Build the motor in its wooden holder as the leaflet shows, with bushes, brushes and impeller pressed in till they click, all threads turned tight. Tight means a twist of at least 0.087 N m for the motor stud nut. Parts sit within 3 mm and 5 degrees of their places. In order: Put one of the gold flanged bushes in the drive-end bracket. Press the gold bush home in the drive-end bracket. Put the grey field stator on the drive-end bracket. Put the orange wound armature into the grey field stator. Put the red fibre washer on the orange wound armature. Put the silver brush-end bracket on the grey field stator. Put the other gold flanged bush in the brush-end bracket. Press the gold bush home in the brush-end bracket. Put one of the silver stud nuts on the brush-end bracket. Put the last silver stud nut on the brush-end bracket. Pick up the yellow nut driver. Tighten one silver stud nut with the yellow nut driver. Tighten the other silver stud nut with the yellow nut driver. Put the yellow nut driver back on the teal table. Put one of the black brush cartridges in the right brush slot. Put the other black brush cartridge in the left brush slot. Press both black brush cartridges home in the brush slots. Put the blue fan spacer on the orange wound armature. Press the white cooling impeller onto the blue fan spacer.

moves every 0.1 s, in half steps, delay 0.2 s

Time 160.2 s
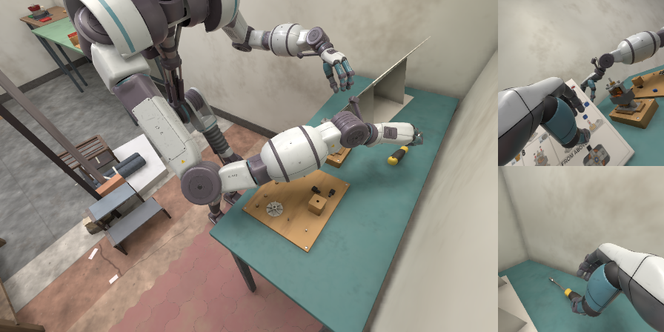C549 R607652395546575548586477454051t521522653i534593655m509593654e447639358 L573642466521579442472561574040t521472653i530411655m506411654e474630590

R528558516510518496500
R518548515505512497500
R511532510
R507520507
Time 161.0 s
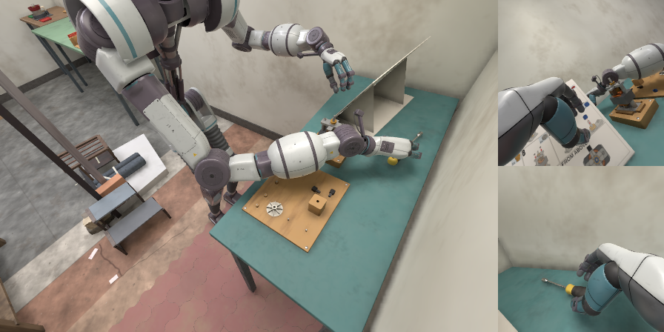C549 R615666399554569547578479441050t521523653i534593655m509593655e450647375 L573642466521579442472561574040t521472653i530411655m506411654e474630590

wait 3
R504506502
R508512502
R511520503
R513524502
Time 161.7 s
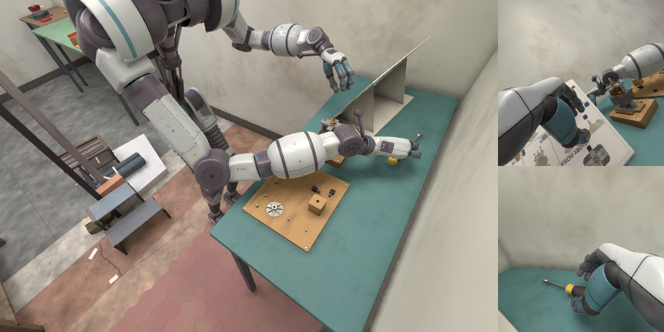C549 R615667399554569547578479441050t521523653i534593655m509593655e450647375 L573642466521579442472561574040t521472653i530411655m506411654e474630590

R508530502
R503526501
R500522500
R500514500
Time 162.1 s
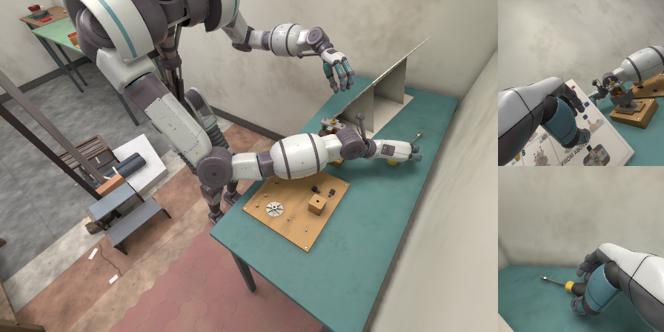C549 R617672399554569547578479441050t521523653i534593655m509593655e451647377 L573642466521579442472561574040t521472653i530411655m506411654e474630590

hold
hold
Rt497500500i500497500m500498500
Rt497504500i500494500m500495500
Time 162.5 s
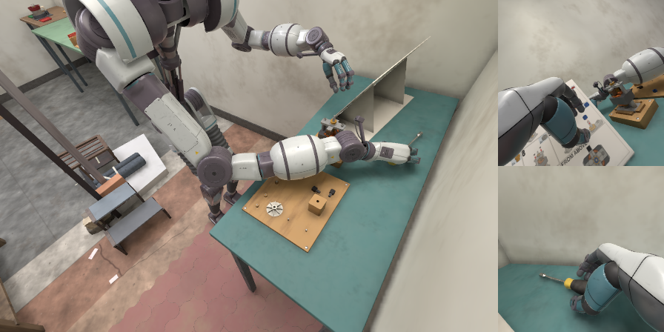C549 R617673399554569548578479441048t524524653i534593655m509593655e451647377 L573641466521579442473562574040t521472653i530411655m506411654e474630590

Rt497507500i500491500m500492500
Rt497510500i500489500m500490500
R502508499t497510500i500489500m500489500
Rt497510500i500499500m500489500
